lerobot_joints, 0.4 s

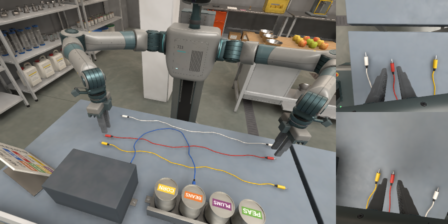R joints 100 49 -103 102 95 -84 135, 608 -300 64, 1 0 -100, -99 -12 -1, 26. L joints 116 71 -121 108 -84 82 -47, 524 472 63, 0 0 -100, 99 15 0, 26. Torso joints 596. Base. Camera 1096 88 649, -75 -15 -64, -23 97 5
{"right_j1.pos": 100.2, "right_j2.pos": 49.3, "right_j3.pos": -102.8, "right_j4.pos": 102.2, "right_j5.pos": 95.0, "right_j6.pos": -83.5, "right_j7.pos": 135.0, "right_grip.pos": 21, "left_j1.pos": 116.2, "left_j2.pos": 70.7, "left_j3.pos": -121.2, "left_j4.pos": 108.2, "left_j5.pos": -84.0, "left_j6.pos": 81.5, "left_j7.pos": -46.8, "left_grip.pos": 21, "t1.pos": 596.3, "forward.pos": 0.0, "left.pos": 0.0, "turn_left.pos": 0.0}

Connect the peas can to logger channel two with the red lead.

{"right_j1.pos": 96.4, "right_j2.pos": 48.7, "right_j3.pos": -104.5, "right_j4.pos": 101.9, "right_j5.pos": 92.3, "right_j6.pos": -79.4, "right_j7.pos": 136.3, "right_grip.pos": 21, "left_j1.pos": 110.9, "left_j2.pos": 69.4, "left_j3.pos": -122.2, "left_j4.pos": 108.5, "left_j5.pos": -87.4, "left_j6.pos": 76.1, "left_j7.pos": -47.0, "left_grip.pos": 21, "t1.pos": 597.0, "forward.pos": -0.1, "left.pos": 0.0, "turn_left.pos": 0.0}
